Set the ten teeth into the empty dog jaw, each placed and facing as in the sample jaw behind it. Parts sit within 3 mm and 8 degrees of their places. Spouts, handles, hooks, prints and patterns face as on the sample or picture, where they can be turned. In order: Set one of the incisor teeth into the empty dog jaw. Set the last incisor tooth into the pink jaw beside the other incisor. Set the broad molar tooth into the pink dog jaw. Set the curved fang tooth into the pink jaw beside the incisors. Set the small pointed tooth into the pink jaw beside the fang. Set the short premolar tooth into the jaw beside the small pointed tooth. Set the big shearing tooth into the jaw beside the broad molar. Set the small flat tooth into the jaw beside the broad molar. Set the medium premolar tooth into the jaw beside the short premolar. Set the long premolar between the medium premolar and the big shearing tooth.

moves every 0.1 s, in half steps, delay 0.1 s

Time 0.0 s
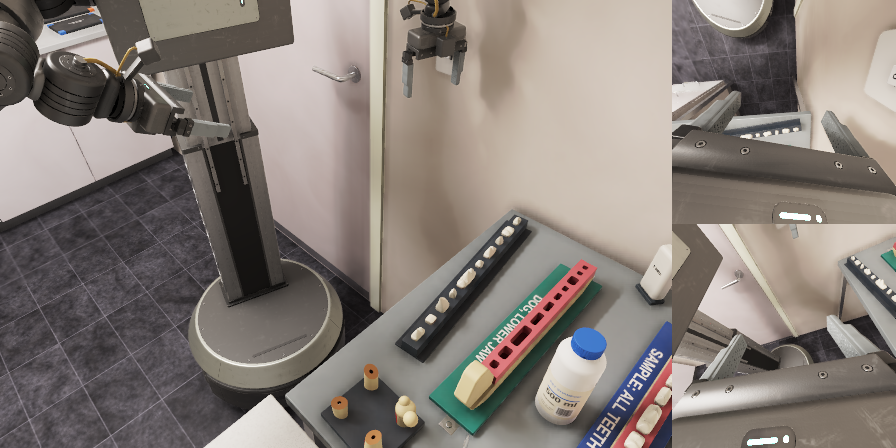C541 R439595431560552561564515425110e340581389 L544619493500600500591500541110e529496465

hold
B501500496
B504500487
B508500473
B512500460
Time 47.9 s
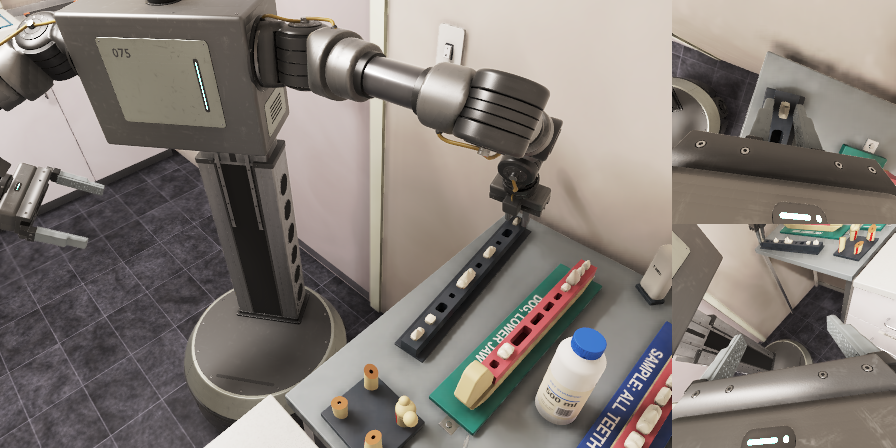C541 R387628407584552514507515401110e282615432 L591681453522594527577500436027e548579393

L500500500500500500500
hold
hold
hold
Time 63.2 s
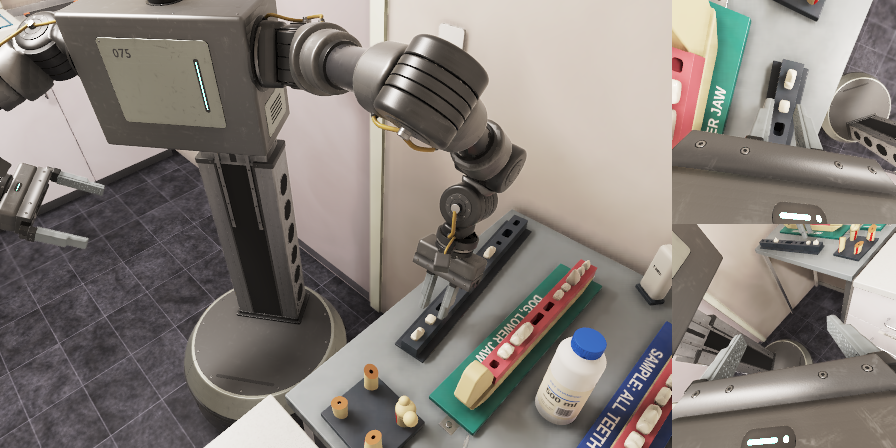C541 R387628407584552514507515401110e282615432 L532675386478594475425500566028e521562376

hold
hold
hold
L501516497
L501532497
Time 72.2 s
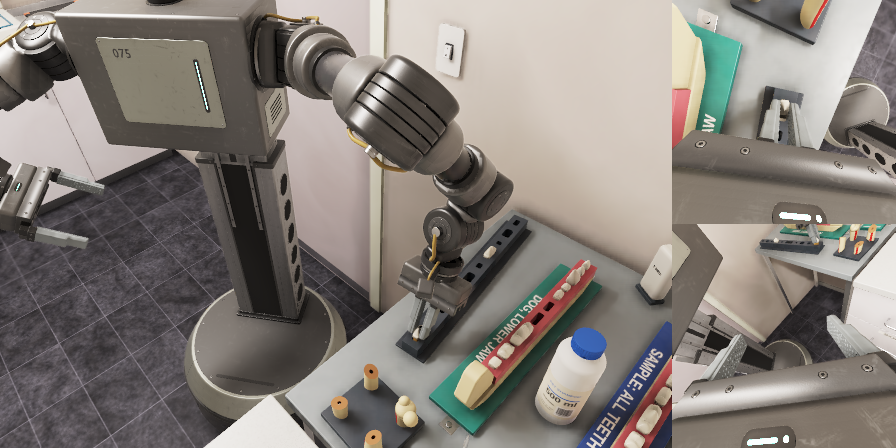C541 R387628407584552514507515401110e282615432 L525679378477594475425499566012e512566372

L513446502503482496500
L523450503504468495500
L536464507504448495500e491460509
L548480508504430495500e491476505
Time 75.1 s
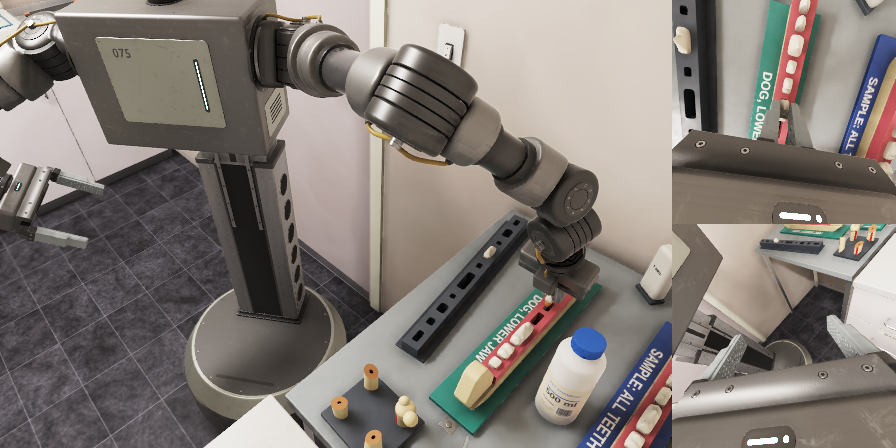C541 R387628407584552514507515401110e282615432 L586669388525594522567500426012e518564375

L500522500
L500522500
L498520501
L498520501
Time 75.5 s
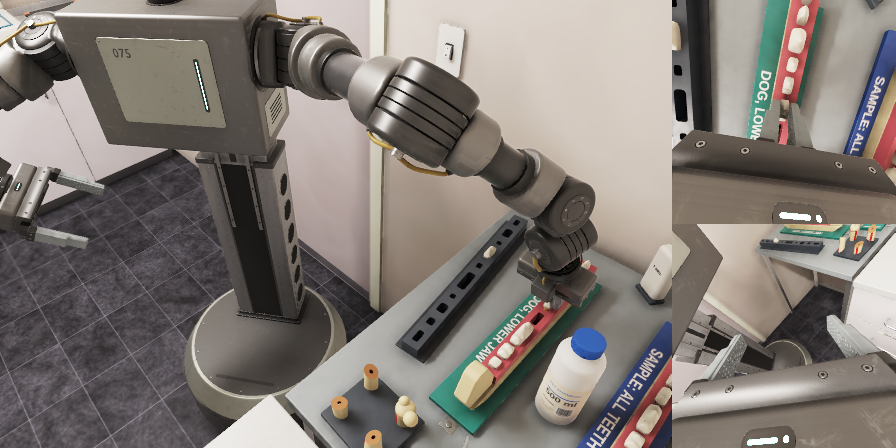C541 R387628407584552514507515401110e282615432 L586673388525594522567500426012e519567374

L498518501
L498516501
L498520501
L498522501
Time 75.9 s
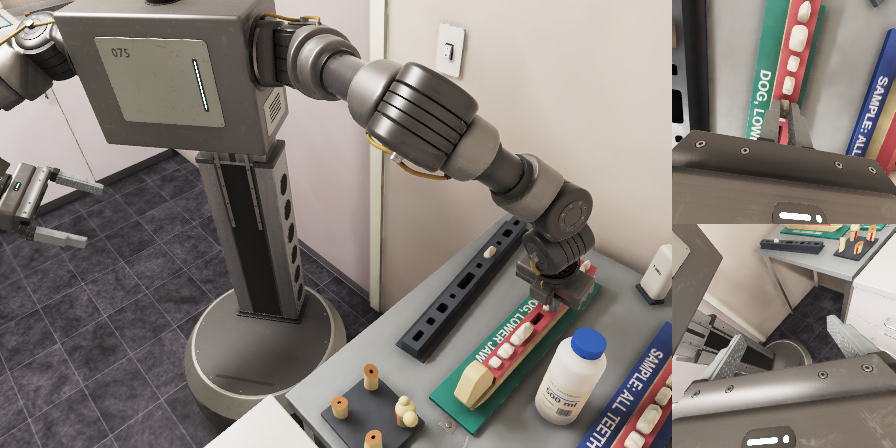C541 R387628408584552514507515401110e282615432 L586675388526594522567499426012e519569374

hold
hold
L498512501502500503516
L498504501
L498502501
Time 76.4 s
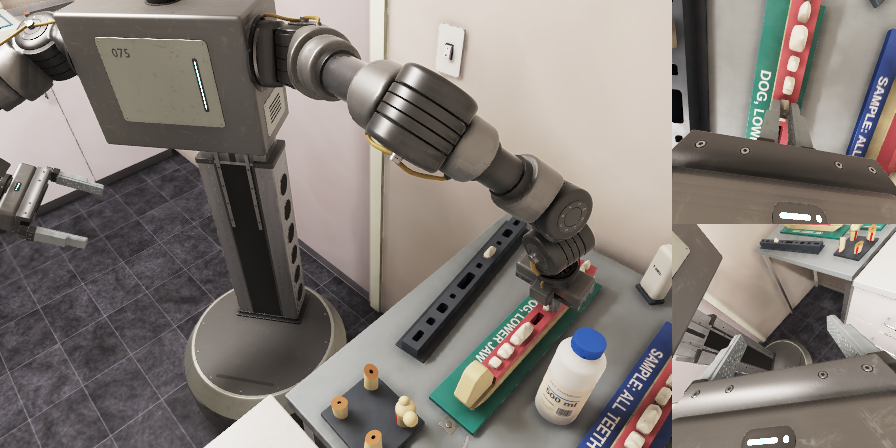C541 R387628408584552514507515401110e282615432 L586675388525594523567500426018e519570374

L502500499
hold
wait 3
L500494500
L499484503
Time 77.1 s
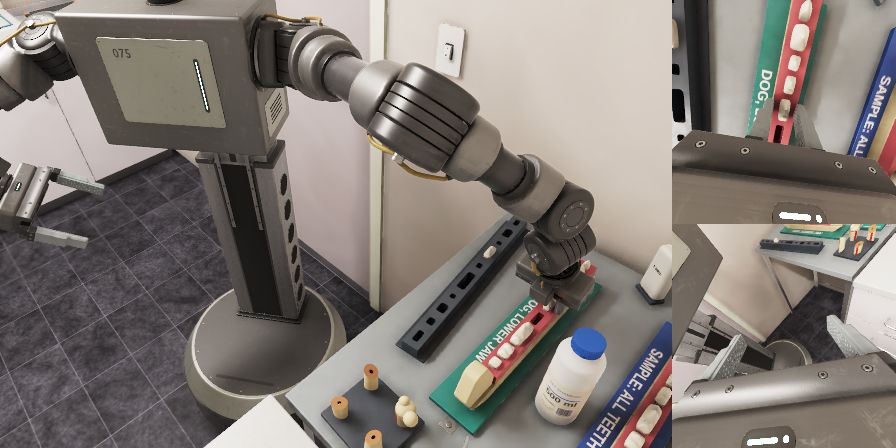C541 R387628407584552514507515401110e282615432 L586675388525594523567501426028e519569374

L495470512500498500500
L491460528
L481462547500496500500
L475470566500494500500
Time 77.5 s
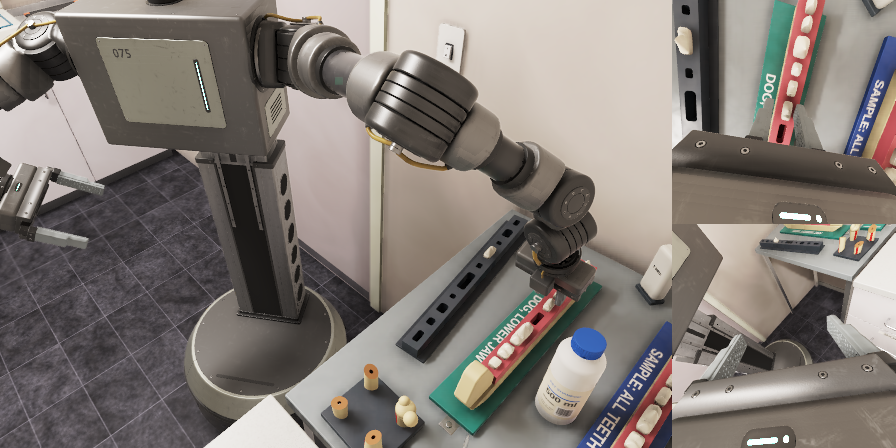C541 R387628407584552514507515401110e282615432 L585669391524594523568501426028e517564374

L469486584500494500500e498476505
L464502596500492500500e506488506
L462516601500492500500e515504506
L463526598500492500500e524518505
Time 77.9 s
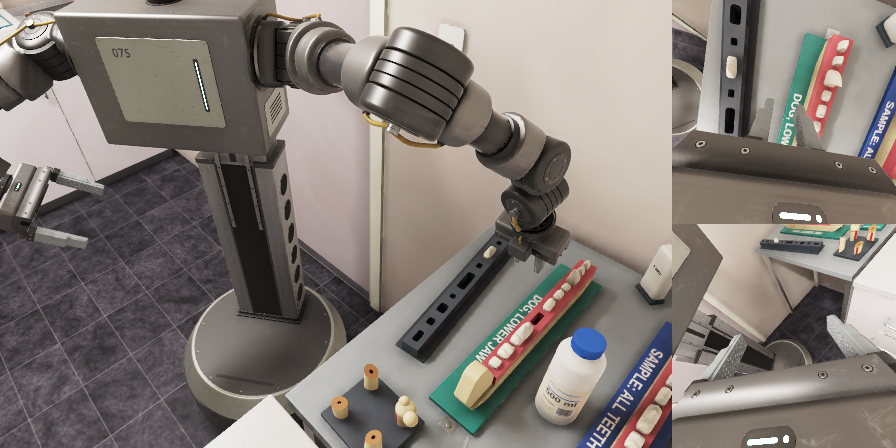C541 R387628407584552514507515401110e282615432 L578666408524594524571500429028e517559375

L467532585502494499500e525526504
L473534567503494501500e525530504
L483524544
L489514529500498500500
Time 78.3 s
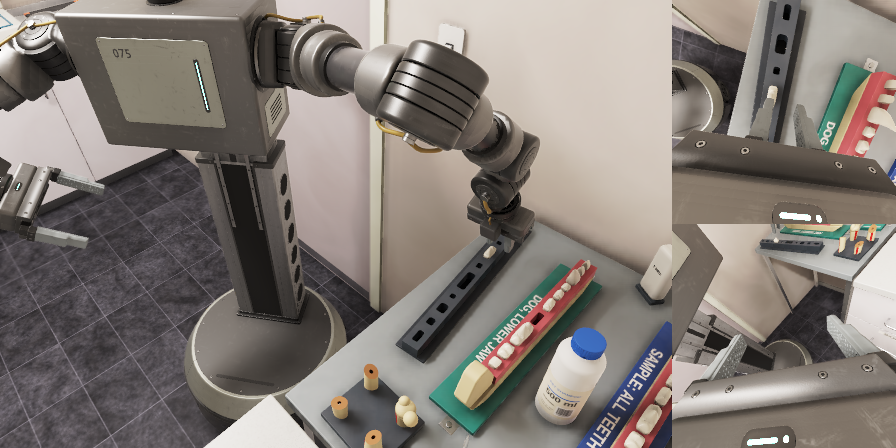C541 R387628407584552514507515401110e282615432 L572672426523594525574500433028e522564377

L494506515
hold
L500500500
hold
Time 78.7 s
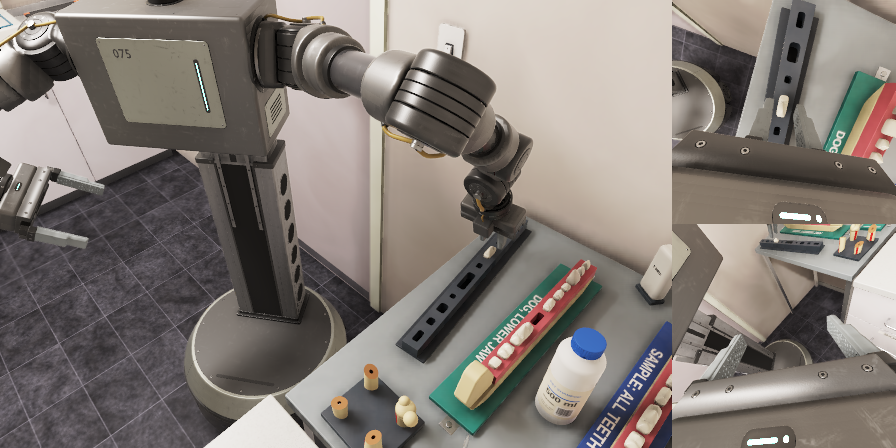C541 R387628407584552514507515401110e282615432 L570674429523594525575500434028e524566377

L500504500
L500520500
L500536500
L500536500
L501526502
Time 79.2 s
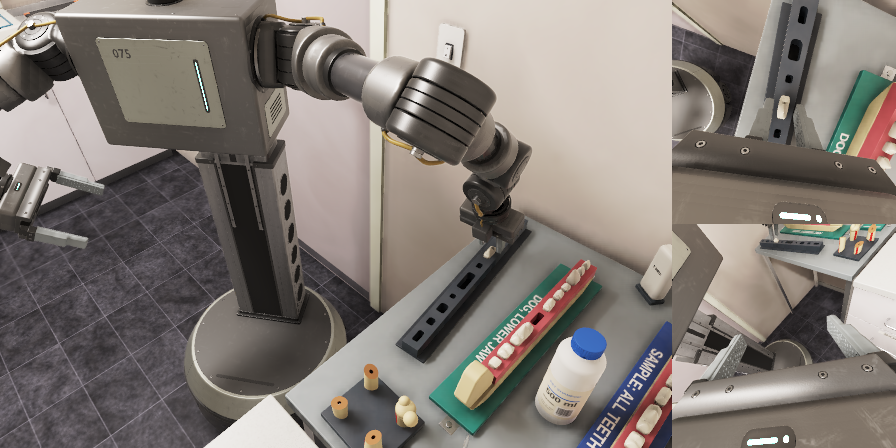C541 R387628407584552514507515401110e282615432 L570678429523594526575500434028e524570377

L500512500
hold
hold
L500500500500500500472
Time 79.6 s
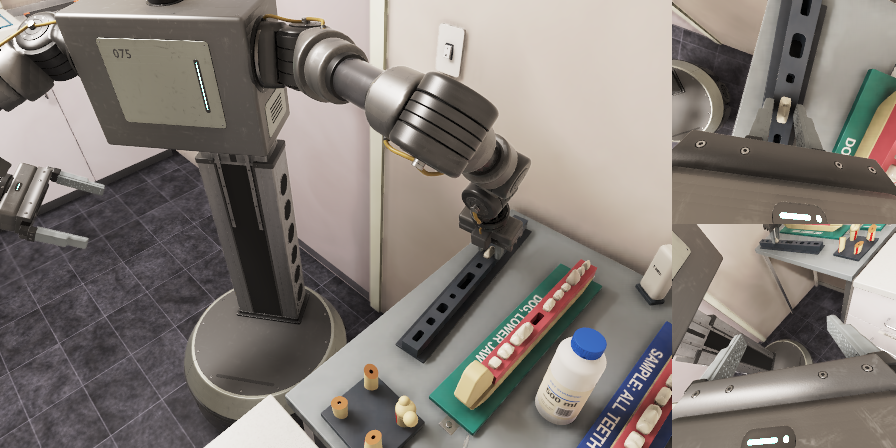C541 R387628407584552514507515401110e282615432 L570681429523594526575500434028e525573377

hold
hold
hold
hold
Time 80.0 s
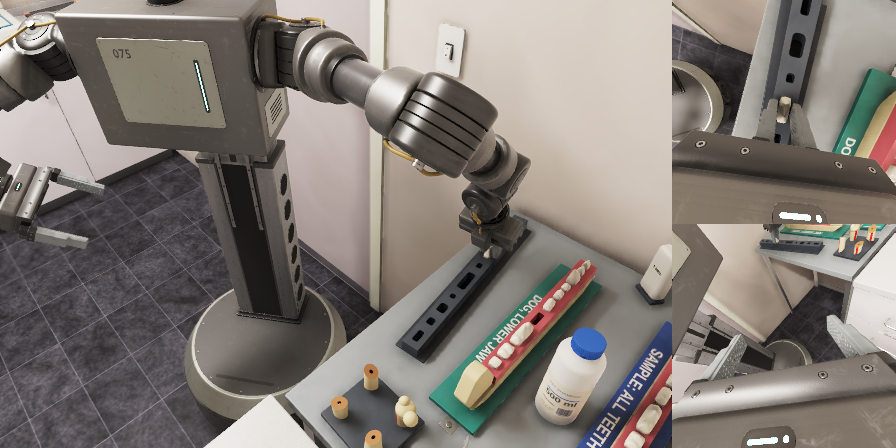C541 R387628407584552514507515401110e282615432 L570682429523594526575500434014e525573377

hold
hold
hold
L500490500
L500478500
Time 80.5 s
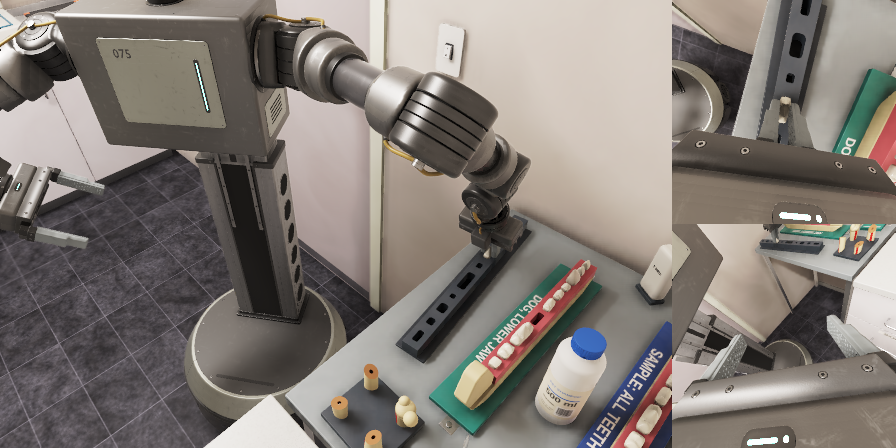C541 R387628407584552514507515401110e282615432 L570681429523594526575500434013e525573377

L499462498498502501500
L500448496498508501500
L500444488499522503500
L503450480497540504500
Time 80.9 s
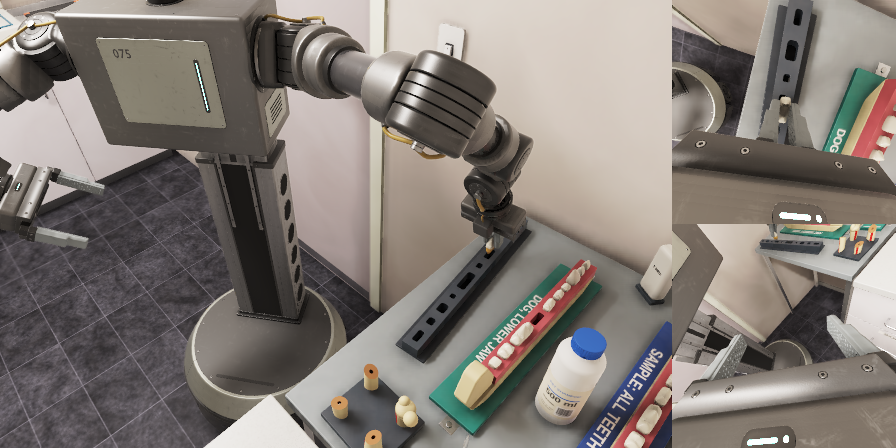C541 R387628407584552514507515401110e282615432 L570673428523594524572500430013e524567377

L506468469497562504500
L507484459497578502500e503472510
L509494454500588500500e509478511
L509498454501592497500e512484509
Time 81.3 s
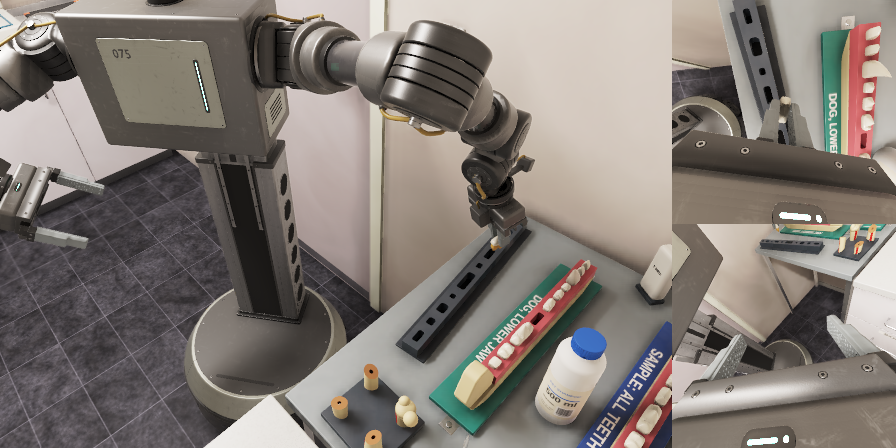C541 R387628407584552514507515401110e282615432 L571666421529595510532500405013e522559378

L508500452503594496500e517492511
L508500452507592496500e519494514
L507500450510592497500
L507500450510594497500
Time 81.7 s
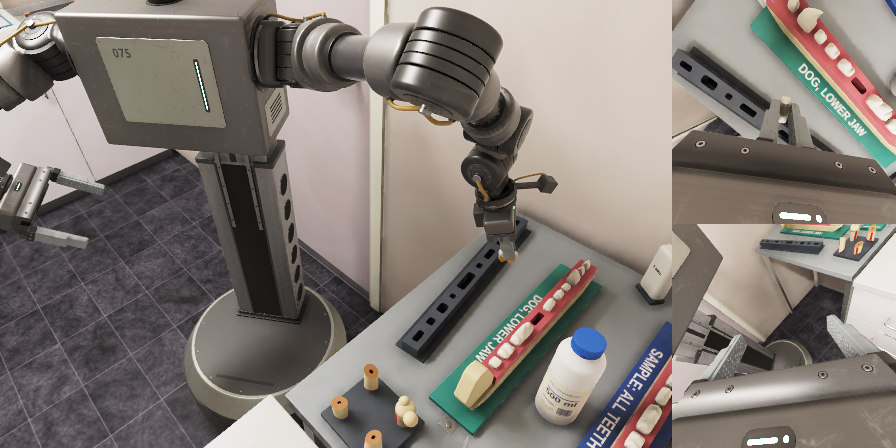C541 R387628407584552514507515401110e282615432 L573666411532595492465504406013e525556380

L507500450511594499500
L508500452512592500500
L508500452510594501500
L507500450509594504500
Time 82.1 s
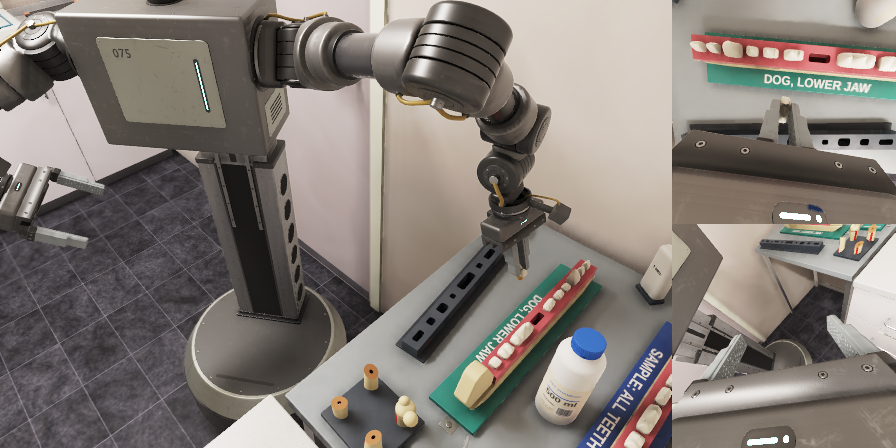C541 R387628407584552514507515401110e282615432 L575667401522596481414510450013e528556383

L507500450507596508500e529504518
L508500452504596511500e535508522
L508500452500594512500e540518523
L507500455496592514500
